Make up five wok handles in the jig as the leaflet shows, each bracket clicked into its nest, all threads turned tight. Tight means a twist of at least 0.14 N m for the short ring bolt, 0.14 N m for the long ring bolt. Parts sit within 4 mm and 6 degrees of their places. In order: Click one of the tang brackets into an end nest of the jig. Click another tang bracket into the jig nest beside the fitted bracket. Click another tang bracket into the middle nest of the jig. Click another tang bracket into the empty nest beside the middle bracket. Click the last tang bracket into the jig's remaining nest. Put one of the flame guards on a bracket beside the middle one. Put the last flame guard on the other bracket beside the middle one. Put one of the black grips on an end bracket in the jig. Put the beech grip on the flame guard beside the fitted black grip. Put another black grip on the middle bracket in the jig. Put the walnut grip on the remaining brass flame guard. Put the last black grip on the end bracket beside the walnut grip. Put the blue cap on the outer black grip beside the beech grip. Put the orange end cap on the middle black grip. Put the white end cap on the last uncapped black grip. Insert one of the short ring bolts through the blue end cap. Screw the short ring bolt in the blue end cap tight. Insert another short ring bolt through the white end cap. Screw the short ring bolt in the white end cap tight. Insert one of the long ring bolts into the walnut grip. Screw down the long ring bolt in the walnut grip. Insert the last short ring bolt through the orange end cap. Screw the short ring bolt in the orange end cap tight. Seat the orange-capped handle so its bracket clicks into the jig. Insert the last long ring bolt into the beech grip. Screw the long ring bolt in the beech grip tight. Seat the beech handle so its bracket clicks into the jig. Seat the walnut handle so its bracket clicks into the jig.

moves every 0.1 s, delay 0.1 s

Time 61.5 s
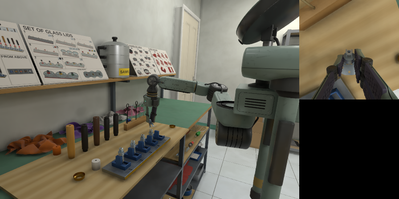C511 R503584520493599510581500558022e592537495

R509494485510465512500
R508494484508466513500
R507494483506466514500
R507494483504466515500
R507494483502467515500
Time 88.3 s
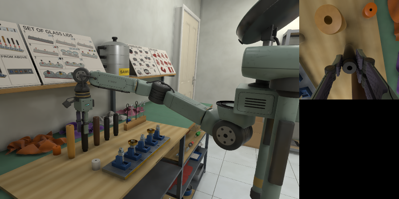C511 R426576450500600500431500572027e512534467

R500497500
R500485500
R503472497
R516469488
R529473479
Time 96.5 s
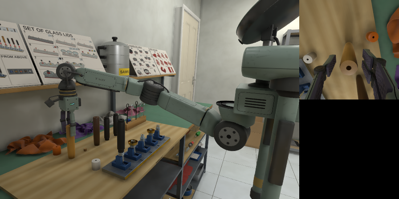C511 R416571433500600500431500573054e502532452

R500500500500500500460
R500500500500500500460
R500500500500500500464
hold
hold
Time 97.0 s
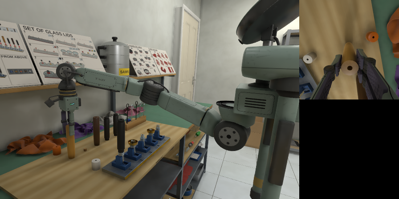C511 R416571433500600500431499573030e502532452

hold
hold
R500493500
R501480500
R509469499
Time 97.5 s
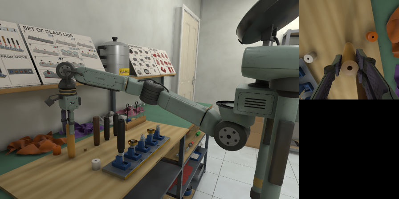C511 R416569434500600500431500573029e502531452

R523466499
R535469500
R544473499
R549476498499500499500
R551478498
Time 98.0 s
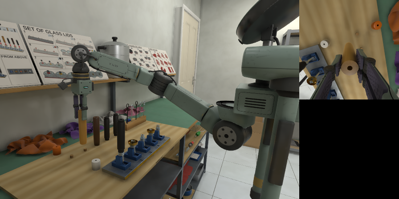C511 R433553433499600501431498573029e512522460

R551481499
R552485499
R553489498
R553493498
R552495498
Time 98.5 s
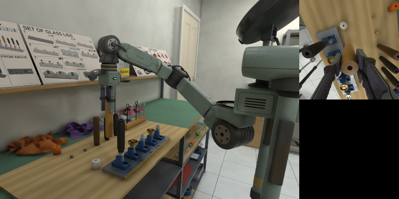C511 R461544431498600500431499573029e532516474

R550497499
R541500499
R528503499
R516505499
R507505500
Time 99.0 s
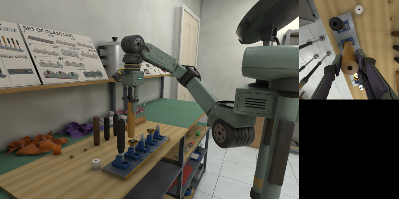C511 R483544430499600500431499573029e549515483

R501504500
R500503500
R500501500
hold
hold
R499502500
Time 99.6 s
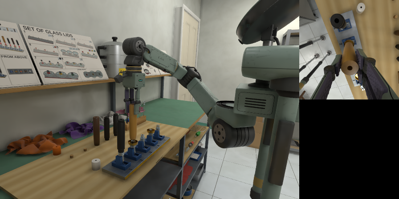C511 R484546430500600500431500573029e550516484

R499504501
R499504501
R500503500
R500504499
R500504500
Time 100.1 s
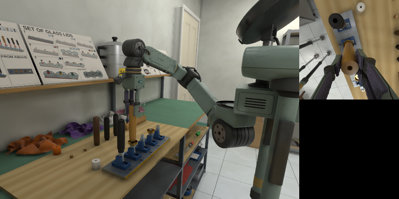C511 R483547431500600500431500573029e550517484

hold
hold
hold
R500504500
R500508500
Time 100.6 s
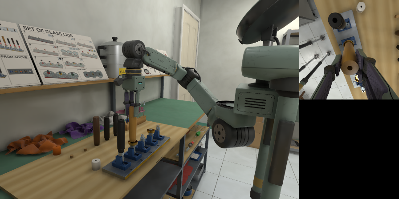C511 R483548431500600500431500573029e550517484

R500508500
R500505500
hold
hold
hold
R500500500500500500526
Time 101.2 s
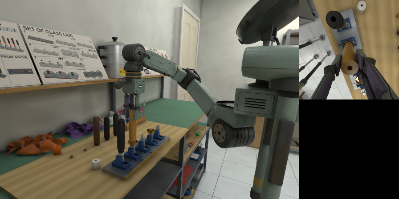C511 R483551431500600500431500573029e550519485

hold
hold
hold
hold
hold
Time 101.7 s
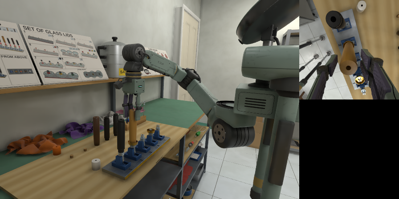C511 R483551431500600500431500573053e550519485

hold
hold
R500494500
R500484500
R500475500
R500468500
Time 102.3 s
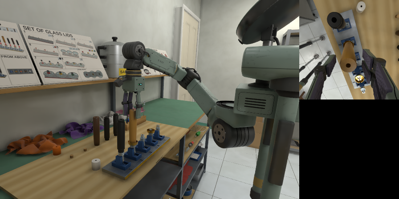C511 R483548431500600500431500573056e550517484

R500468500
R500475499
R500486499
R500495500
hold
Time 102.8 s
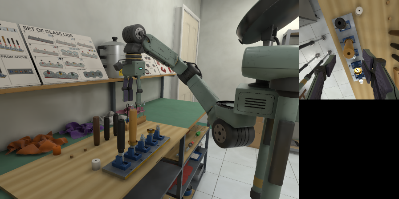C511 R483534430500600500431500573056e549511480

hold
R500500500
B501499500
B502495500
B505489500
B508484500
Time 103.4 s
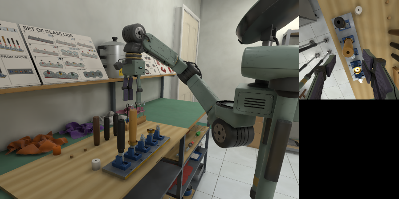C511 R483534432500600500431500573056e549511481

B511479500
B513475500
B515470500
B517467501
B519463501
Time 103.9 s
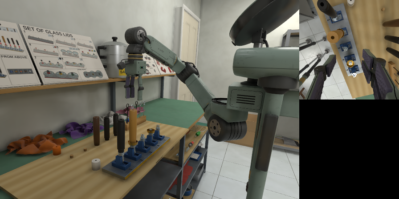C511 R484534449500600500431500573056e549511499

B519462500
B520459500
B521458500
B522458500
B521459500
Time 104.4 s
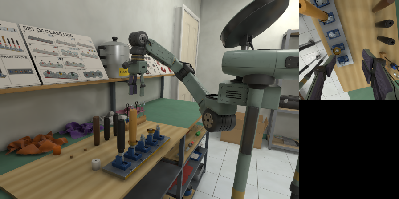C511 R485534472500600500431500572056e550511518

B520460501
B519462501
B518464500
B517466500
B515471500
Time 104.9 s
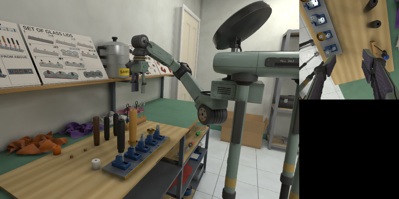C511 R486534495500600500431500572056e551511543

B513475500
B511479500
B508485500
B505490500
hold
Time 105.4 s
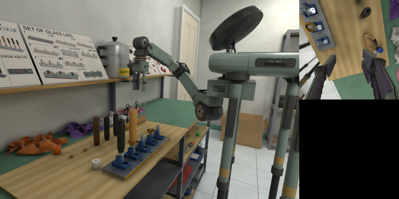C511 R486534508500600500431500572056e552511557

hold
hold
hold
hold
hold
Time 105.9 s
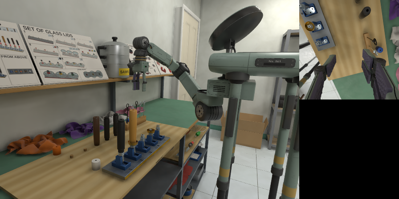C511 R486534509500600500431500572056e552511558

hold
R490507494
R479515487
R469522480
R464525477
R462527476
